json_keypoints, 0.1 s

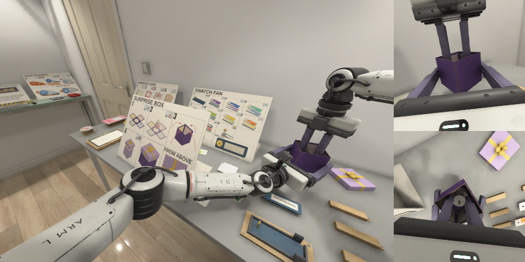R 571 -340 941, 1 1 -100, -83 -55 -1, 31. L 576 -347 939, 55 -83 0, -83 -55 0, 111. Base. Camera 161 10 1246, 87 10 -47, 11 -99 0
{"right": {"points": [570.6, -341.2, 1061.0, 592.6, -326.0, 941.3, 550.2, -353.9, 940.7]}, "left": {"points": [509.2, -247.2, 938.7, 521.1, -383.4, 938.7, 630.1, -311.0, 939.0]}, "base": [0.0, 0.0, 0.000]}

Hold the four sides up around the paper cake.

{"right": {"points": [570.5, -341.1, 1058.2, 597.0, -322.9, 938.5, 545.5, -356.9, 937.8]}, "left": {"points": [509.1, -247.3, 940.1, 523.5, -381.8, 940.7, 627.5, -312.7, 940.7]}, "base": [0.1, -0.1, 0.000]}
